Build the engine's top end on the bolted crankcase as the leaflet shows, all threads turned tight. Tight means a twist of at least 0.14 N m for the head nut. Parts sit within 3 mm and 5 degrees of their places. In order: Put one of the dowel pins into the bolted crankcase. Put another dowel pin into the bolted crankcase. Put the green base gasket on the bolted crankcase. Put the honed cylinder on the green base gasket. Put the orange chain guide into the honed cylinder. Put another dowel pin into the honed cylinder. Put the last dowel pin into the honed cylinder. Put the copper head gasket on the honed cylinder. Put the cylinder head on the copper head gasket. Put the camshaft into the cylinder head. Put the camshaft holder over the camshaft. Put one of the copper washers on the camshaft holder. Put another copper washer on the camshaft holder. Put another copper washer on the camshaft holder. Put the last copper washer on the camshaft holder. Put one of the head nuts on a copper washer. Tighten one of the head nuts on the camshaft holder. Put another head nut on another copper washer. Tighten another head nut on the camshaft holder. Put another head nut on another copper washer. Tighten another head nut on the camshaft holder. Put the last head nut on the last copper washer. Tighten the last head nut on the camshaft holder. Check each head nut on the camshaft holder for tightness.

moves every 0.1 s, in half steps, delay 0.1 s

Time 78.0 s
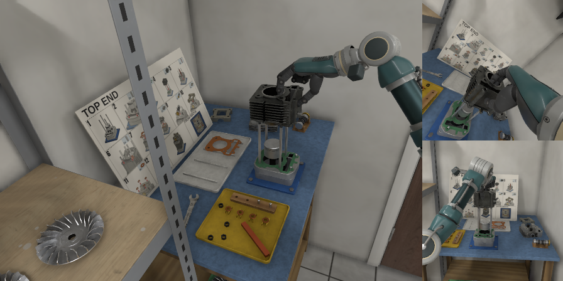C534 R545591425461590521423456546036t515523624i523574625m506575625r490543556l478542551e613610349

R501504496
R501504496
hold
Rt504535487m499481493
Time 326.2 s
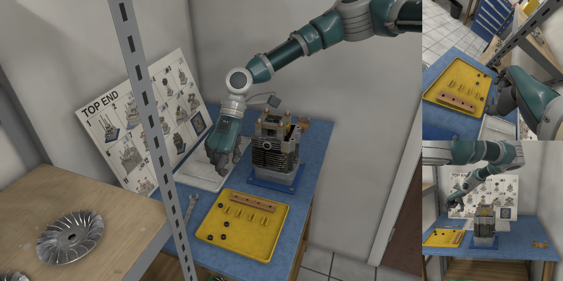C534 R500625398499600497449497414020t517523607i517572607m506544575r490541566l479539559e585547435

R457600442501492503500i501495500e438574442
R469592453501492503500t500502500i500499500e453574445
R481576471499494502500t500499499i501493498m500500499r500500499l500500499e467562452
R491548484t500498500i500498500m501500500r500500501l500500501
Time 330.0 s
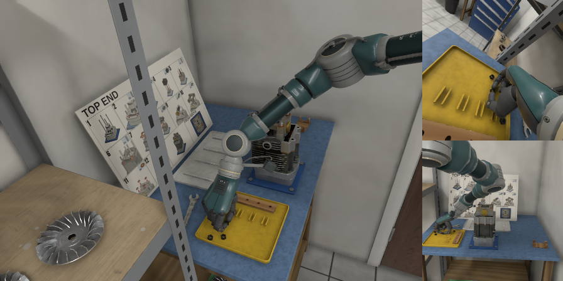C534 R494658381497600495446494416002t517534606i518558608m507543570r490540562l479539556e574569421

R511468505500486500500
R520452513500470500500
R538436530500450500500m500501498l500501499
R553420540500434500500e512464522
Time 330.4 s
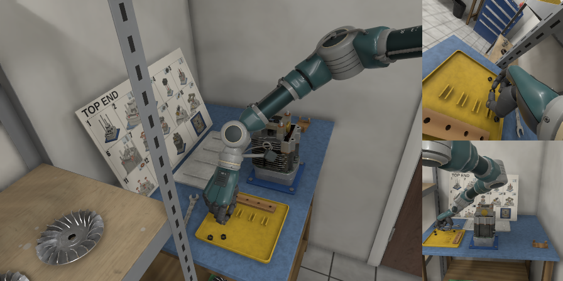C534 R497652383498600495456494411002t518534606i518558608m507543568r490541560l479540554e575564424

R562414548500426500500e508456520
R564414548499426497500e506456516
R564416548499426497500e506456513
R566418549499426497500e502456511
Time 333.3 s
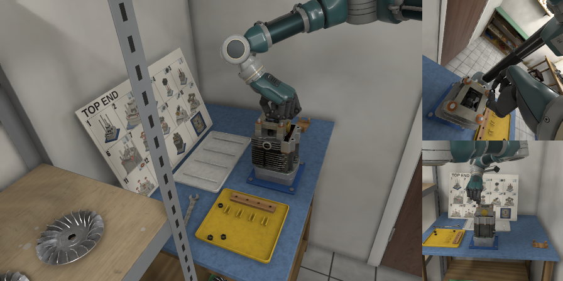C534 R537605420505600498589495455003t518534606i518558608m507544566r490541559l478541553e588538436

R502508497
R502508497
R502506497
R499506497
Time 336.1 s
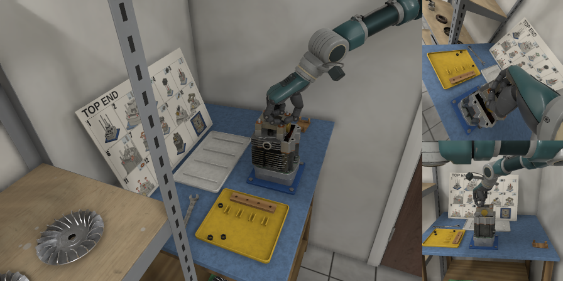C534 R537608420495600499400495497002t518533606i519557607m507544566r490541559l478541553e640538442

R499502497503576499500
R498500499504584501500
R498500499504594501500t500504498i500499501e417500509
R498500499503604499500
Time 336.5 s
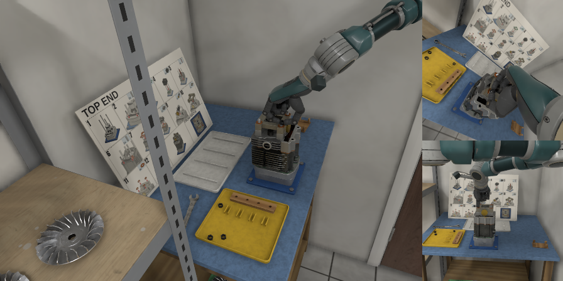C534 R538608420496600501413495548003t518533606i519557607m507544566r490541559l478541553e634540443

R500500500504606498500
R500500500504600498500
R500500500504578498500e411508486
R500500500504554498500
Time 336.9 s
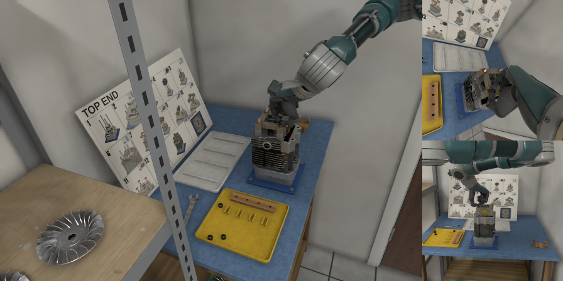C534 R538608420498600504469496595002t517534606i518558608m507544566r490541559l478541553e611542443

R502498501504530498500i500498499
hold
R500500500501502498500
hold
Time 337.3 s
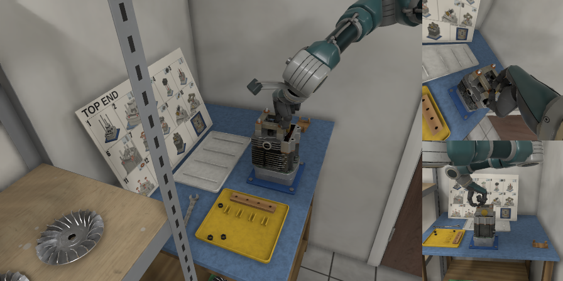C534 R538608420499600505494495600002t517534606i518558609m507544566r490541559l478541553e603542442

Rt501503499
R502500501501496498500t500501499i500499499
R505500503501492498500t500499500i500501500
R505500503501478498500
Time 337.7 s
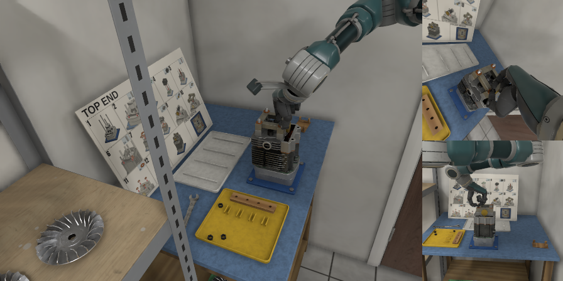C534 R538608420499600505493495600002t518534605i518558608m507544566r490541559l478541553e603542442

R503500502501460498500t500498500i500502500
R502500504500436500500t499497501i499503500
R501500503500414500500t499497501
R500500500500398500500t499498500i500502500e614490506
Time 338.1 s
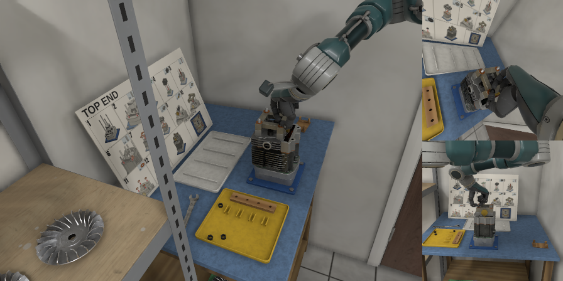C534 R538609421499600504473495596004t518533605i518560608m507544566r490541559l478541553e612541443

R499500497500388500500
R498498499501396503500
R498498499501412503500t500501500i500501500m500500502r500500502l500500502
R498498496500422500500m500499505r500498503l500500503
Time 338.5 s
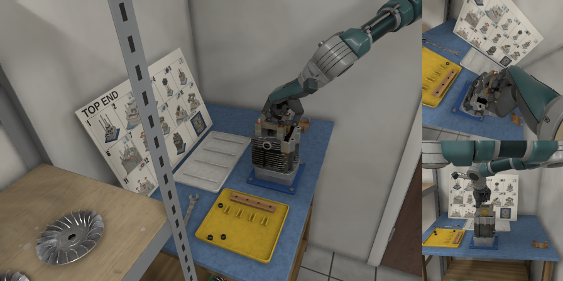C534 R538609421496600502411496546009t517530606i518562609m507544566r490541559l478541553e634540443

R497500498500428500500i500501499m500500506r500498503
R498500499499434502500m499499505r500499503
R500498500501438503500m499500503l500500502
R499498497499438502500r500500502
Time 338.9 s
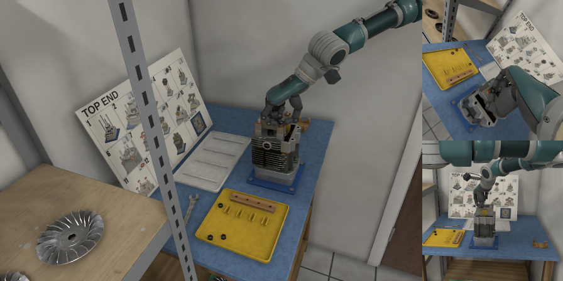C534 R537609421496600500400496500008t517531606i518563608m507544571r490539562l478541556e640540442

R499500494499438502500m500500501r500500502
R499500494499436502500r500501502l501498502
R499498494500432500500i500499500
R499498494500430500500m500500501
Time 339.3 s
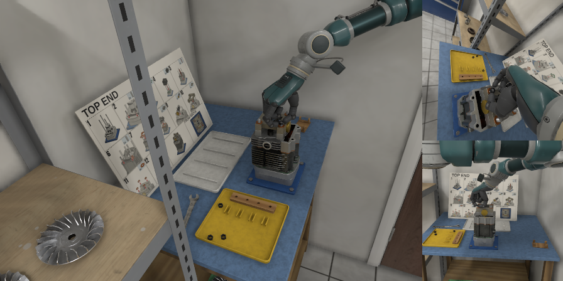C534 R537609421495600498410495456008t517531606i518563608m506543573r490540565l478541558e637540443

R500498493498414499500
R502500494498394499500
R500500493497384501500
R501500491497380501500
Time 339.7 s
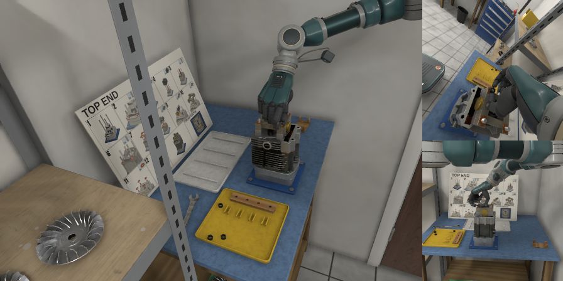C534 R537609420498600496459495409007t517531606i518563608m506543574r491540566l479539559e623542444

R503498492500378500500
R503498495501378498500e381462473
R505498496501386498500
R504496498501398498500
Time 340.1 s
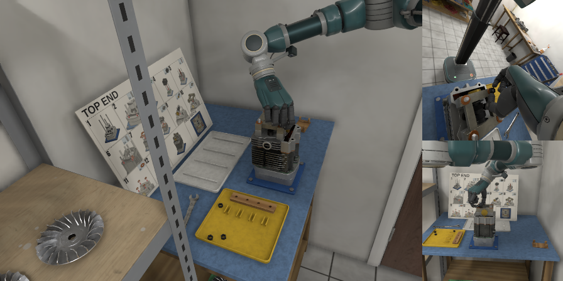C534 R537610419501600494545494411007t517531606i518563608m506543574r491540566l479539559e599542440

R506502499502422497500
R504498501503446499500
R504498501503470499500
hold
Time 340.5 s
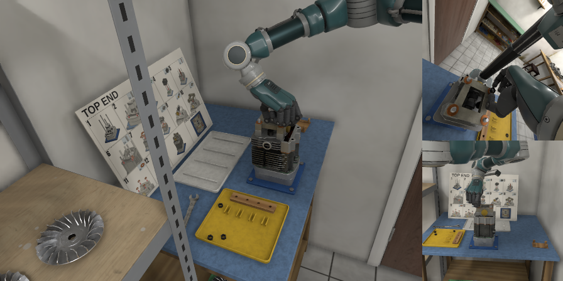C534 R537609419504600496587494451007t517531606i518563608m506543574r491540566l479539559e588540436

hold
Ri500499500
R501500498500504500500t500505500i500495500
R501500498500510500500
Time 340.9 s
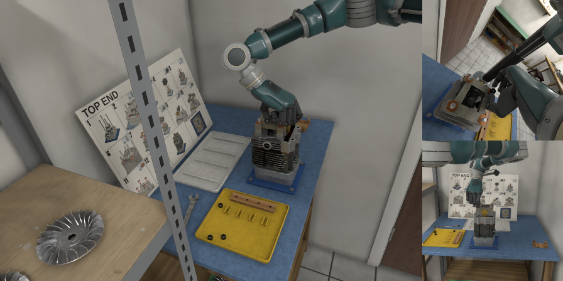C534 R538609419505600497589494455007t517531606i518562608m506543574r491540566l479539559e587539436

R501498498502516501500i500495500
R502498497502528501500t500498500i500499500
R502500497500542500500t501501499i501497498m500500499r500500499
R501500498500564500500t501505497i501494496m500500497r500500497l500500498
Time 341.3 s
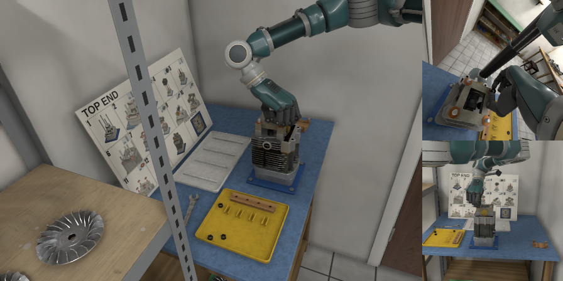C534 R537609419504600497580495441004t517532607i518559608m506543574r491540566l479539559e589540437

R499500497502586501500t501508496i501493496
R499500497502604501500t501507497m500500497r499500497l501500497e573486524
R501500498502614501500t501507497i501493497m500500497r499500497
R500498500502620501500m500500497l501501497
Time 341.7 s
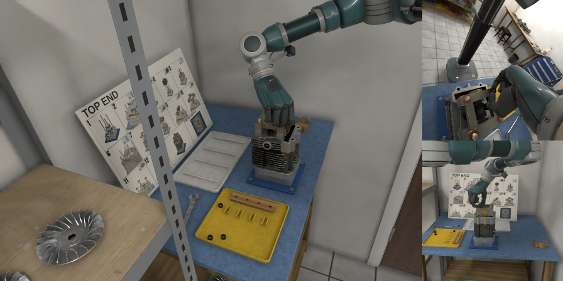C534 R537610420502600495527495404001t517534605i518558607m506543571r490540563l479539557e601540441

R500498500501620503500m500500497r500500497
R500500500501616503500m500500497l500500498
R500500500502610501500m500500497r500501497l500500498
R500498500502594501500
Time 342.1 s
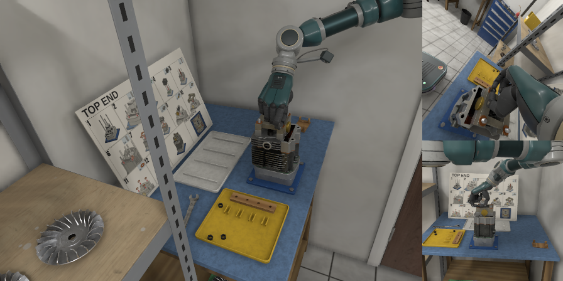C534 R537610420498600496444495417001t517535605i518558607m506543567r490540560l479539554e624540444

R501500498501574503500m500500497r500501498l500501498
R501500498501564503500
R501500498502560501500m500501498r500501498
R501500498502560501500
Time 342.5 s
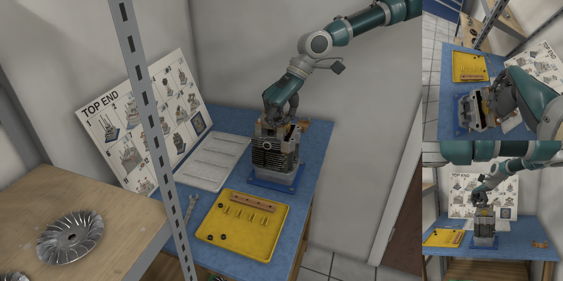C534 R537610421496600498409495459001t518535605i518558607m506543564r490541557l479540552e637539443

R501500498500558500500m500502499r500501499l500501499
R501498498500558500500
R501498498502558501500
R501500498503564499500
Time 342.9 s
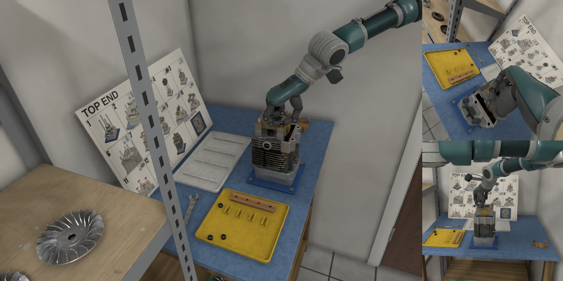C534 R537610421495600500400495500002t518534606i518557607m506545562r490542556l478541551e640539442

R501500498501574498500
R501498498502580501500
R501498498502590501500
R501498498502606501500
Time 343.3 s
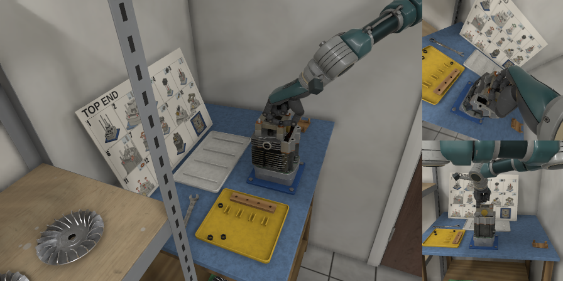C534 R538610421496600502415495552002t518534606i518557607m506545562r490542556l478541551e635541443

R501498498503612499500
R501498498503604499500e370470493
R501498498503582499500
R503496499501558498500
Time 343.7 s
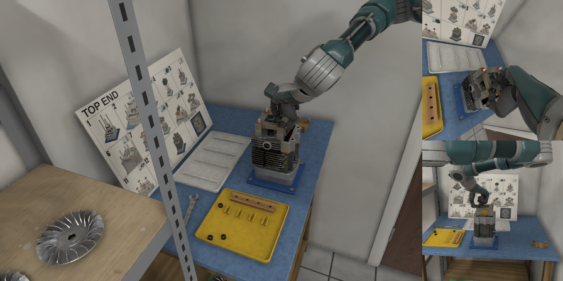C534 R538610421498600505474495596002t517534606i519557607m506545562r490542556l478541551e612542443

R503498499499534497500
hold
hold
Rr499501500
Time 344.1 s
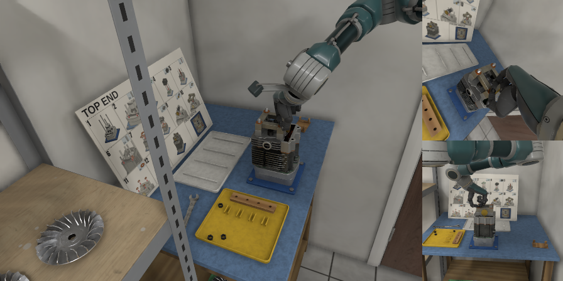C534 R538610421499600506494494600002t517534606i519557607m506545562r490542556l478541551e603541442

R500498500498496499500t501503499i501497499
R500498500498488499500t500499500i500499500r500499500
R500498500498472499500i500501500r501499500e529490507
R500500500498452499500t500499499i500502499
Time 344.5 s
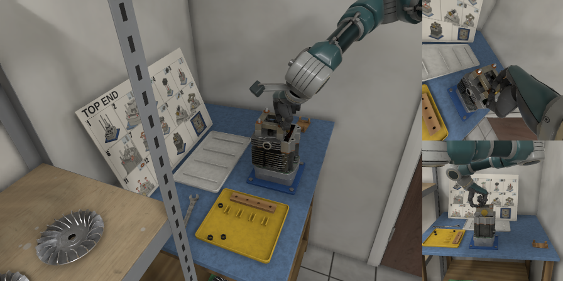C534 R538609421499600505488494599004t517533607i519557608m506545562r490542556l478541551e604541442

R500500500498430499500t500498500i500503500
R501500498498410499500t500498500e604492509
R501500498498394499500t499498499i499502500
R501500498497388501500
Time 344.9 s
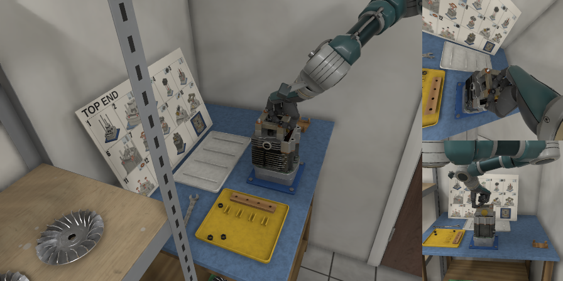C534 R538610421498600504446495584007t518530607i518560608m506545562r491542556l478541551e618539444

R499498497499400502500
R498498496499418502500t500501500i500502500m500499504r499500503l500500502
R499500494497428501500m500499506r499499504l500499503
R498498496496432502500r500497505l501498506
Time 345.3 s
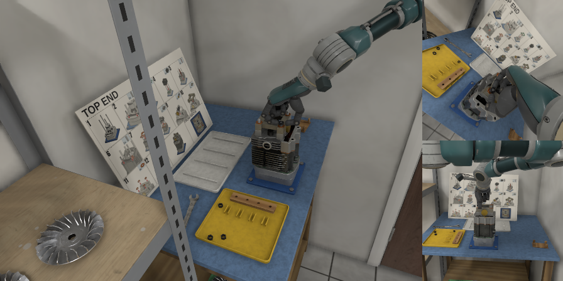C534 R537610421496600502403496522009t517530606i518562607m506545564r490542558l478541552e637539443

R499498497498436503500t501501500m500500506r500499506l500499503
R499498497498440503500m500500505
R499498497499442502500m500499505r500501503l500500502e488490499
R498498496499442502500m500500502r500500502
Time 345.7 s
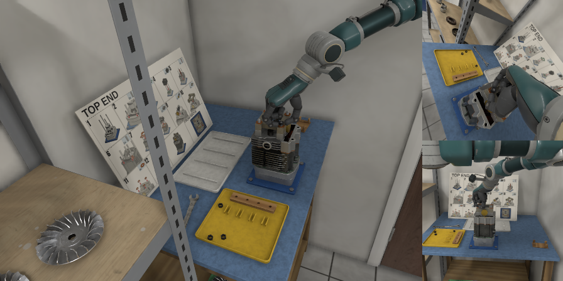C534 R537610421495600499403495476008t518531606i518563608m506544572r490540564l478540556e640538442

R498498496500438500500m500500502
R501498496498432499500m500500501r500500501l500500502
R499496494497430501500
R500498493499416502500
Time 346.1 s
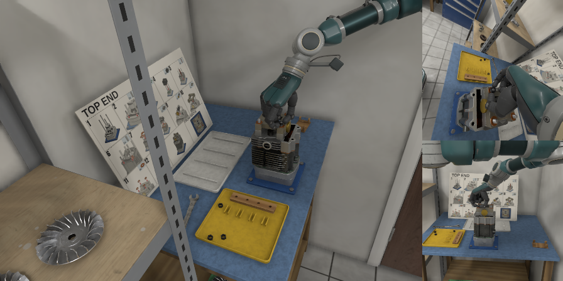C534 R537610421497600497424495435007t518531606i518563608m506544574r490540566l478540559e634538443

R502498494499396502500l501499501e411508501
R502498494498382499500
R499498494498378499500e380504490
R502500494498380499500
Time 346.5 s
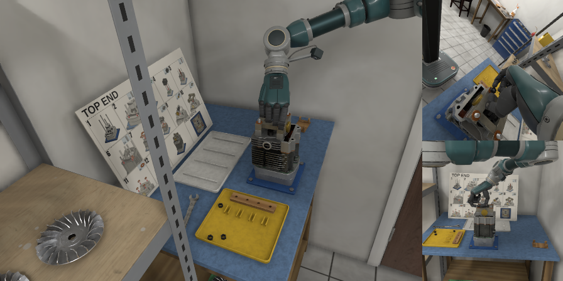C534 R537610420499600495491495401007t518531606i518563608m506544574r490540566l479539560e616539444

R503498495500380500500e394500475
R505498496501386498500
R504496498501398498500e425490472
R504498498501420498500
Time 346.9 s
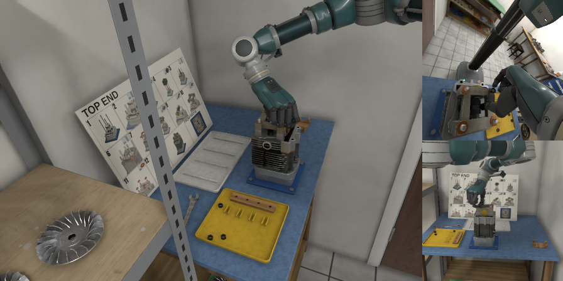C534 R537610419503600495568494427007t518531606i518563608m506544574r490540566l479539560e595540439

R503498499503446499500
R503500499503470499500
hold
hold
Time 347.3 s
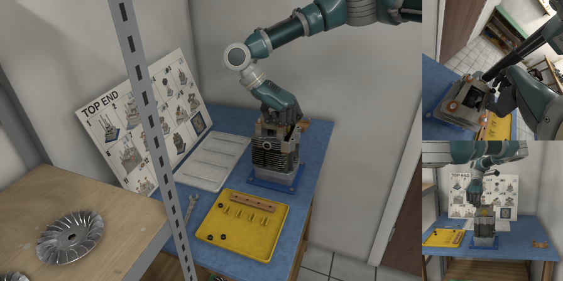C534 R538609419505600497589494454007t518531606i518563608m506544574r490540566l479539560e587539436

R501498498503502499500t500501500i500499500
R501498498502504501500t499505500i500495500
R502498497500508500500
R502498497500516500500t500504500i501495500
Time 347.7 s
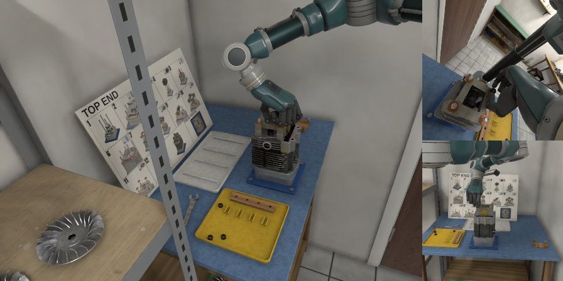C534 R538609420504600497588495453004t517533606i518560608m506544574r490540566l479539560e587538436

R502500497500528500500t501498500i501495500
R502500497500544500500t501501499i501498499l500500499
R501500498502566501500t501504497i501496497m500500497r500500497l500500498
R498500499502586501500i500498498l501500497e553500521
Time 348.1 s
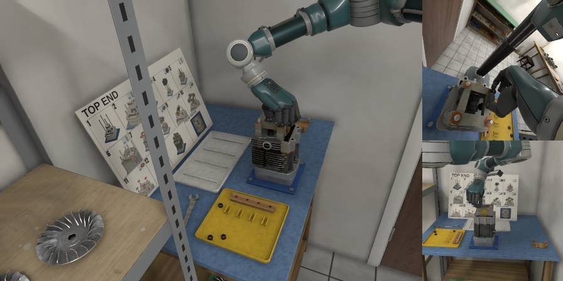C534 R538609419504600496573494432003t518532607i519557608m506544574r490540566l479539559e590540437

R499500497502602501500t500504499i500497499m500500497r500500497
R497498498502614501500m500500497r500500497l501501497e593498526
R498500499502618501500i500496499m500500497r500500497
R497500501502620501500m500500497r500500497l500500498
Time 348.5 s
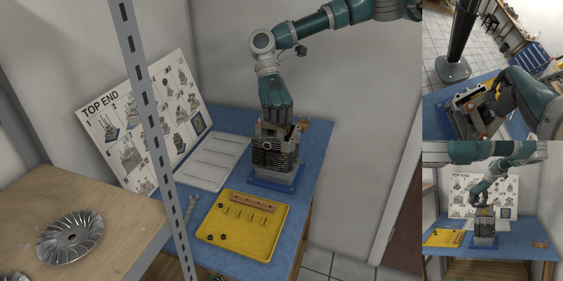C534 R537609420501600495505495400001t518535606i519558608m506544570r490540562l479539556e606540442

R497500501502616501500t500503498m500500497r500500497l500500498
R499500502501610503500t500505498i501495498m500500497l500500498
R498500503501594503500t500506497i501494497m500500497r500501498l500501498
R498500503502574501500i501493496m500500497r500501498
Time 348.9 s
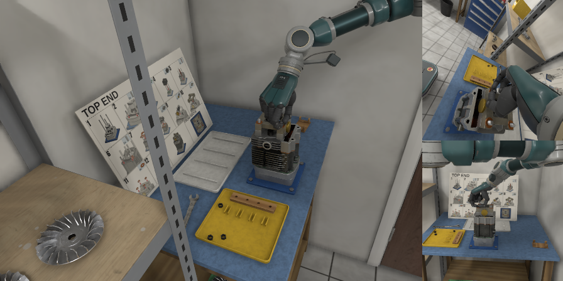C534 R537609420497600496430495429001t518535606i519557608m506544566r491540559l479540553e629540444

R499502504502564501500m500501498l500501499
R499500504502560501500t499506497m500501498r499501499l500501499
R501500503503558499500r499501499l500501499
R501500503503558499500l500501499
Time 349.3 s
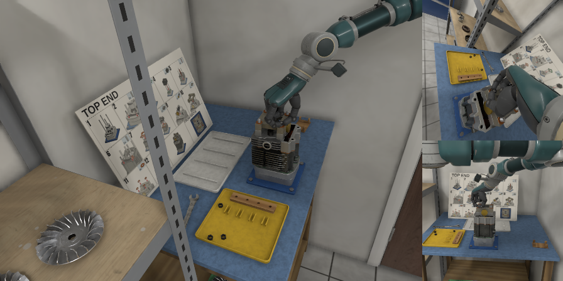C534 R537610420495600497405495469001t519535606i519557607m506545563r490541557l478541552e639539443

R502500504503560499500
R502500504503560499500i501494497r500501499
R502500504503566499500
R502500504504574501500
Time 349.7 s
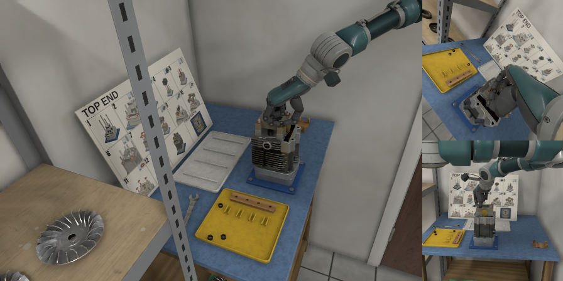C534 R537610420495600499401495512001t518535606i519557607m506545563r490542556l478542551e640540442

R503498507504580501500
R504498505504594498500
R504498505504610498500
R505498503506612499500
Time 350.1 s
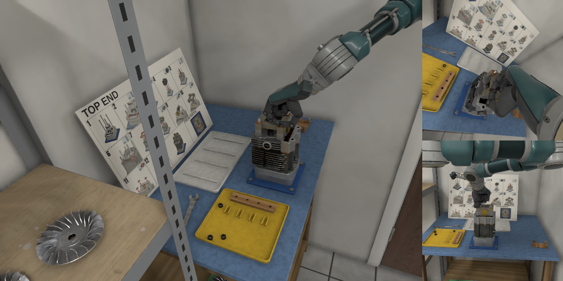C534 R537610420496600502428496569001t518535606i519557607m506545563r490542556l478542551e630542444

R506498502506602499500e376476492
R507498500504580498500
R507496500504556498500
R507496500501530498500
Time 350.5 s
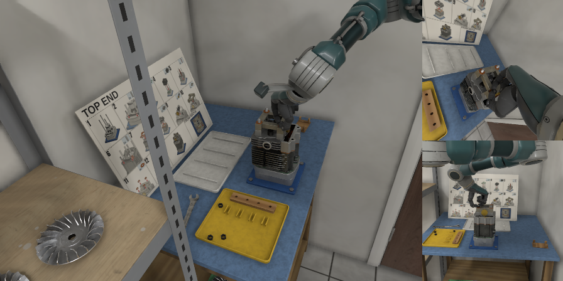C534 R537610420498600505486495599001t518535606i519556607m506545563r490542556l478542551e607540442

R507496500501512498500
hold
hold
R507498500501494498500t499504498i501496498
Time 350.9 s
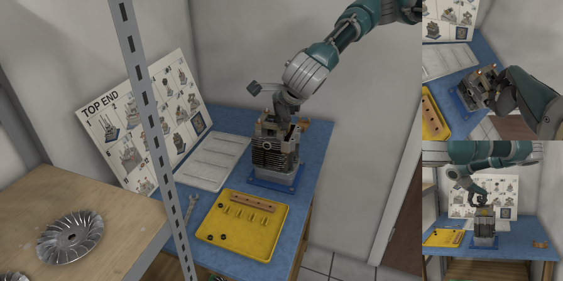C534 R537610420499600505495495600001t518535606i519556607m506545563r490542556l478542551e603541442

R507498500501486498500t500501500i500499500
R507498500501472498500t500499500i500501500
R506498502501454498500t500499500i500501500
R505500503501428498500t499498499i500502499
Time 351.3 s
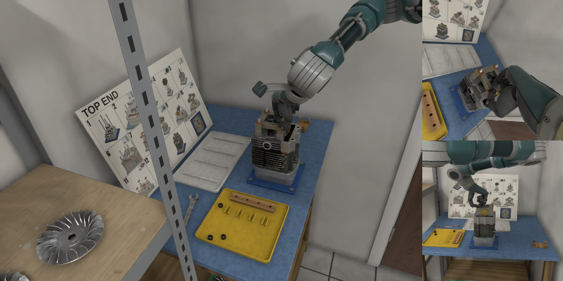C534 R538610421499600505485495599003t519534607i518557608m506545563r490542556l478542551e606541442

R503500502500408500500t499498499i500502499
R502500501500394500500t498497499i499503499
R498498499500388500500
R497498498501400503500t499500500m500500501r500500501l500500501
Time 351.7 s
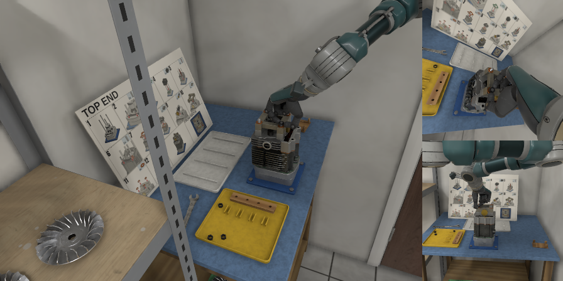C534 R538610421497600503423496564008t519530606i518560607m506545563r490542556l478542551e626540444

R497498498501418503500i500501501m500499505r500500503l501498503
R497500498499428502500t500502501i500501501m500499506r500499504l501497503
R498500499499432502500m500499506r500499502l501498503
R501498498501436503500m500500505r500500502l500499502
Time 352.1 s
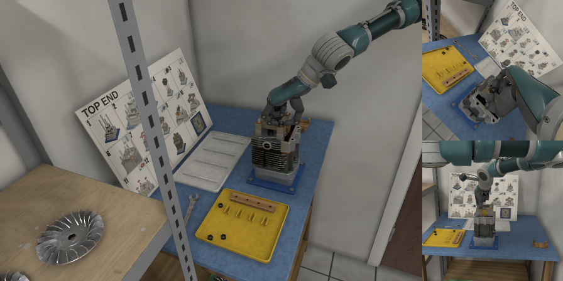C534 R537610421496600500401496510007t518531606i518562608m506544568r490542559l479539554e639540443

R501498498502440501500m500500504r500500502
R499500497500442500500m500500503l500500502
R498500496500440500500m500500502r500500502
R498498496499436502500m500500502r500500502l501500502
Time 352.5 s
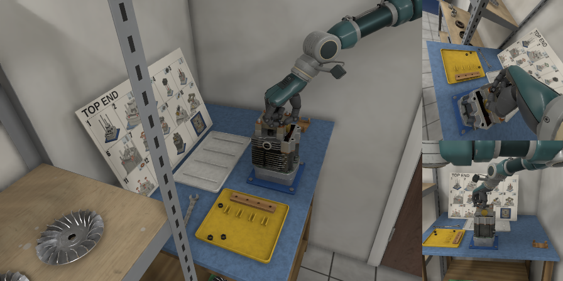C534 R537610421496600499406495467007t518531607i518562608m507543573r490541561l478539556e639539443

R499498494497432501500r500500502
R500498493497430501500r500500502l500500502
R500498493500416500500r500500502l500500502
R502498494500396500500
